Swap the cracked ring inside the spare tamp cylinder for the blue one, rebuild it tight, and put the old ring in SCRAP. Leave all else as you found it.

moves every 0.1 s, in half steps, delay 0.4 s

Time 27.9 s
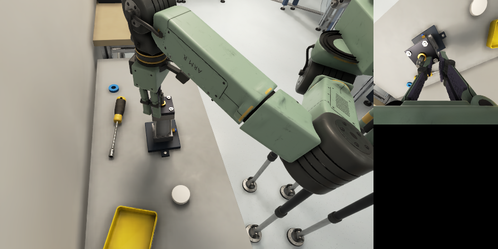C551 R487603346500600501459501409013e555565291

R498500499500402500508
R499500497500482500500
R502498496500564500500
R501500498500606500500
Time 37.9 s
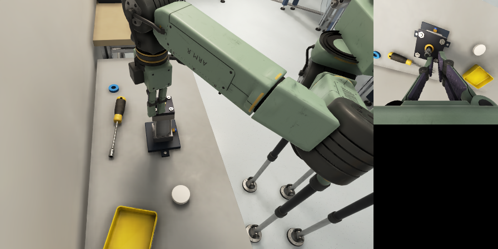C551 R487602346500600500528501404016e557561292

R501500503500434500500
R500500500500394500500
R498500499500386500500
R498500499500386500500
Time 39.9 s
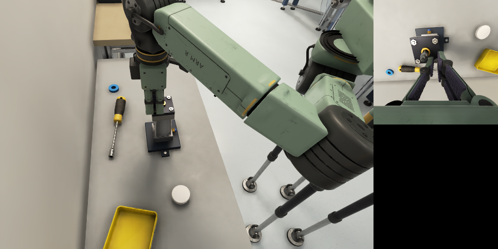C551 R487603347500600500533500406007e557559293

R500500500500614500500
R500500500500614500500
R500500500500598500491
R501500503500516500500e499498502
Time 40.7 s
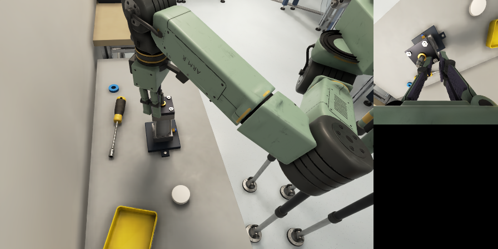C551 R487602346500600500458501409014e555566292

R498500499500402500508e514462508
R499500497500482500500
R501500498500566500500
R501500498500604500500
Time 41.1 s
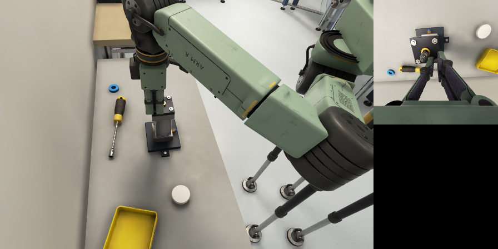C551 R487603347500600500533500405007e557559292

R500500500500612500500
R499500502500612500500
R499500502499596502491
R502500501498518499500
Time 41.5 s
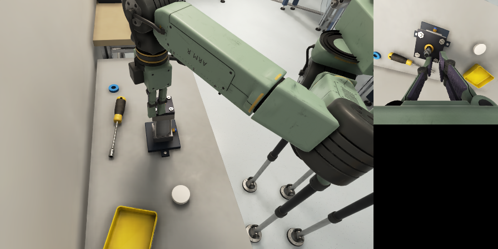C551 R487602346500600501528501404015e557561292

R501500503498434499500e510472503
R499500502500394500500
R498500499500386500500
R498500499500386500500
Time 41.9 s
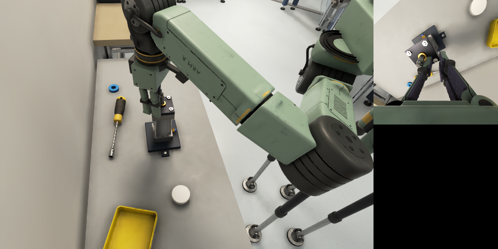C551 R487602346500600501460501409015e554567291

R499500497500402500508
R499500497500482500500
R501500498500566500500
R500500500500604500500e489530494
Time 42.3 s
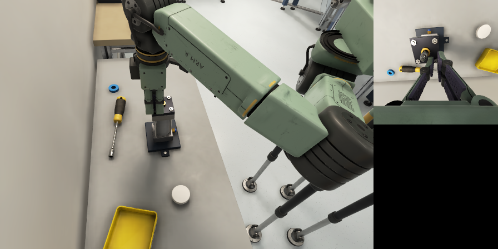C551 R487602347500600500533500405007e557559293

R500500500499614502500
R500500500499612502500
R499500502500596500492
R501500503500516500500
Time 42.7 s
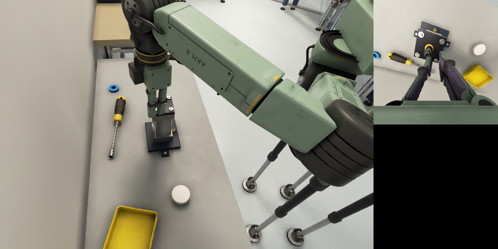C551 R487602346500600500528500404015e557561292

R501500503500434500500
R500500500498396499500
R498500499501386498497e514458508
R498500499500388500500
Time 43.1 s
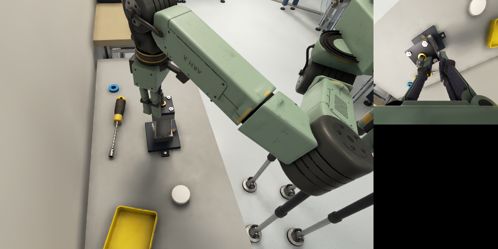C551 R487602346500600501459500409011e555566291

R499500497500402500508
R499500497500482500500
R501500498500568500500
R500500500500606500500
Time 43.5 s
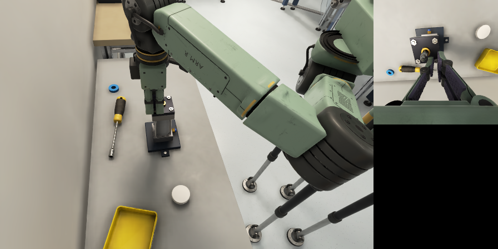C551 R487602347500600501533500406007e557558293

R500500500499612502500
R500500500499612502500
R500500500500596500491e489522499
R501500503500516500500
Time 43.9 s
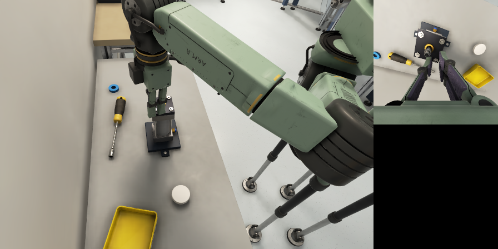C551 R487602346500600500528500404015e556562292

R501500503498432499500
R499500502498394499500
R498500499500388500500
R498500499500386500500
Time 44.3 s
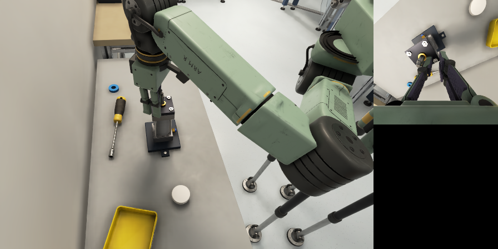C551 R487602346500600501458501409014e555566291

R498500499500394500500e517462507
R499500497500436500500
R498500499500476500500
hold
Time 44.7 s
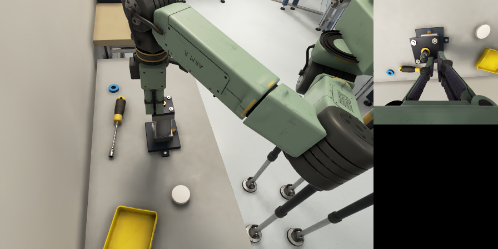C551 R487602347500600500533500406007e557559293

hold
R501500498500542500508
R504500497500582500500
R501500498500596500500
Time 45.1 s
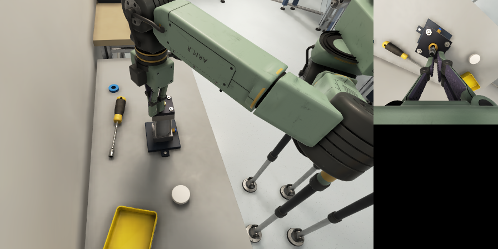C551 R487602347500600500567500426007e558556293

R500500500499596502500
R500500500500596500500
R500500500500590500491e490524497
R501500503500558500500
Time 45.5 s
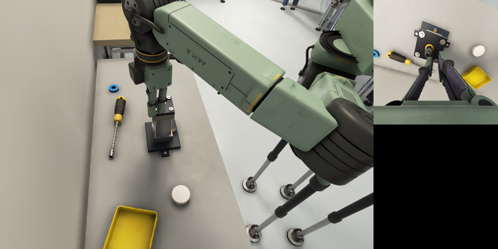C551 R487602346500600500534500406015e557561292

R503500504500516500500
R502500501500462500500
R500500500500418500500
R500500500500400500500
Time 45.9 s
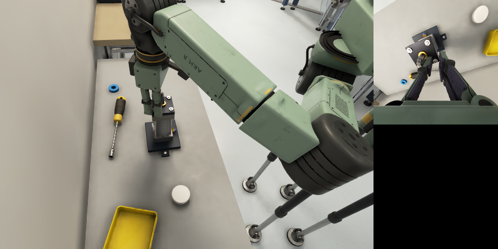C551 R487602346500600500467500405012e555566291

R500500500500394500497e515462506
R500500500501398498500
R500500500501402498500
R500496500500440500500
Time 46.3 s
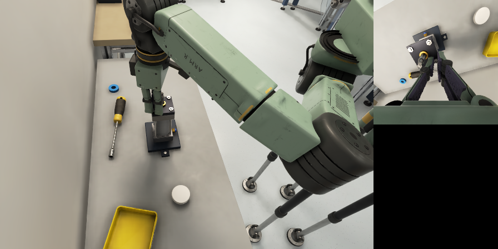C551 R487602347500600500503500400007e556562292

R500494500500478500500
hold
hold
R500496500
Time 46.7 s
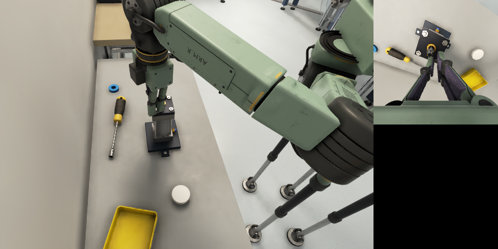C551 R487602347500600500568500427006e559556293

R501500498500508500509
R501500498500540500500
R502500496498576499500
R501502498500594500500
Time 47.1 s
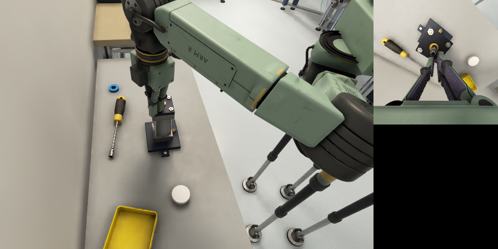C551 R487602347500600500571500430006e559556293

R500500500500598500500e489528494
R500500500500596500500
R499500502500590500491
R502502501500558500500
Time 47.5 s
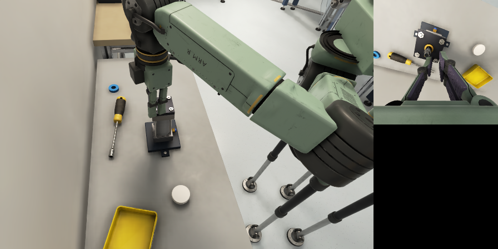C551 R487602346500600500530500405016e557561292

R503502504500514500500
R501500503497462501500
R500500500498420499500
R500500500500402500500
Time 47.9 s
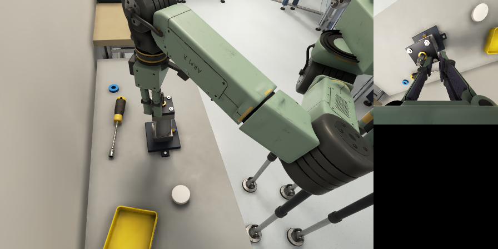C551 R487602346500600501470501405012e555566291

R500500500500398500497e515464506
R500500500500400500500
R498500499501404498500
R498496499501442498500
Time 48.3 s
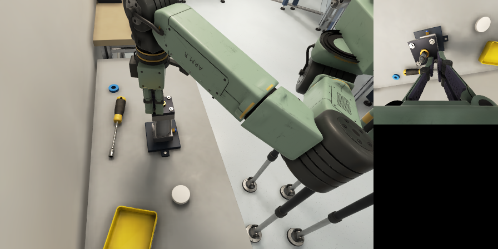C551 R487602347500600500518500402007e556562292

R500494500
hold
hold
hold
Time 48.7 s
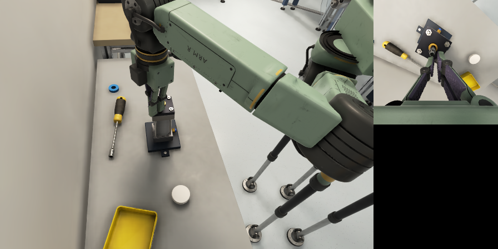C551 R487602347501600500573500431006e558555293

R500484500
R500466500
R500452500
R499446497
R499454490500504500500
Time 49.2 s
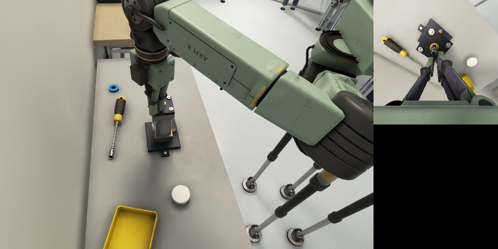C551 R487601347501600500573500432006e559555294

R497470476500510500500
R494488449500514500500e517502489
R492504427500516500500
R492522418500516500500
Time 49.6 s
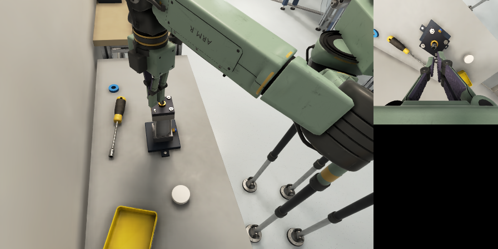C551 R487592346500600500573500432006e559551295

R490542422500516500500
R491568432499516502500
R494588444499514502500
R496602461498514499500
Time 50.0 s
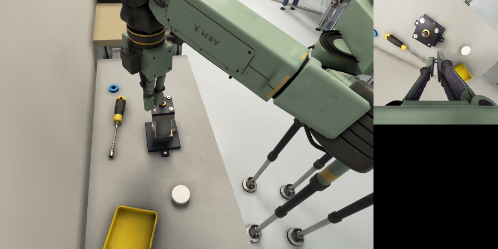C551 R486589334500600501565500424006e563554292

R496608478498516499500
R498614487499512502500
R501610494499508502500
R501592498
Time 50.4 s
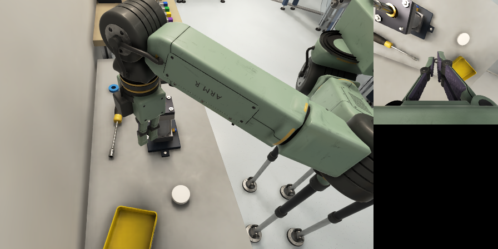C551 R484605320500600501556501417006e566565286

R500574500
R500552500
R500536500500500500509
R500516500
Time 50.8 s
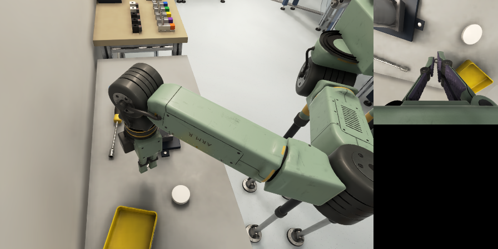C551 R484627318500600500549500413006e567575283

R500504500
hold
hold
hold
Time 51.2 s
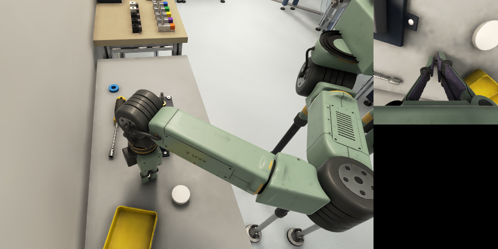C551 R484640318501600500549500413010e567581283

R500476500
R500450500500500500497
R500418500
R500398500500502500500
R502386505500508500500
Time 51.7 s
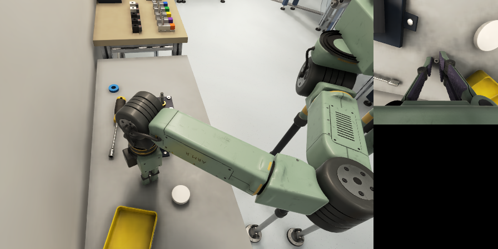C551 R484640318500600500549500413015e567581283

R507384513500512500500
R513388527500514500500
R518392542501516498500
R526412557501516498503
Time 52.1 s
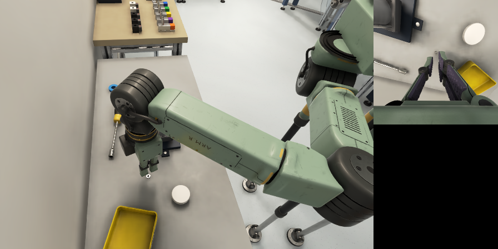C551 R484620318500600500548500412013e567570284

R532430572500516500503
R540456585500516500500
R542478591501516498500e492474514
R534498575501516498500
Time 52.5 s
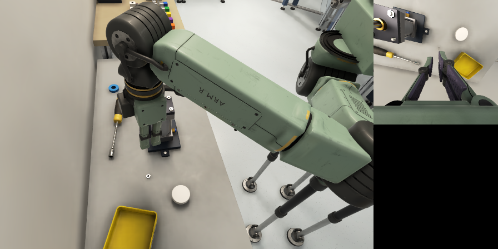C551 R487596325500600500538500407013e566559288

R525512555501516498500
R513532530501510498500
R503544511501506498500
R501554503
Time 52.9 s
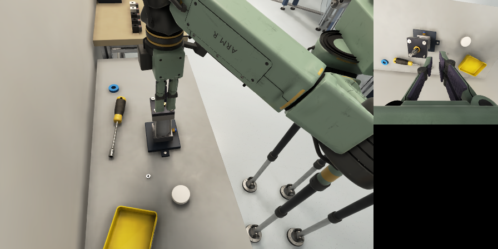C551 R495588343499600500526500403016e564553291

R500556500
R500542500
R500526500
R501512498
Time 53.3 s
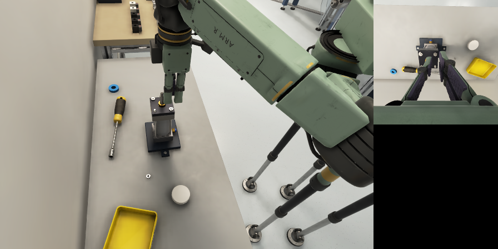C551 R498595348500600500519500402016e563558290

hold
hold
hold
R499502502500500500491
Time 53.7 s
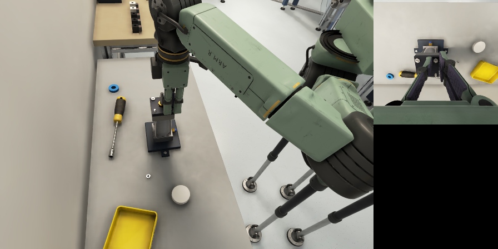C551 R498603348501600500519500402016e563561289

R498502504500492500500
R497500501500458500500
R497500501500420500500
R498500499500402500500e519456510
R499500497500398500500e515472506
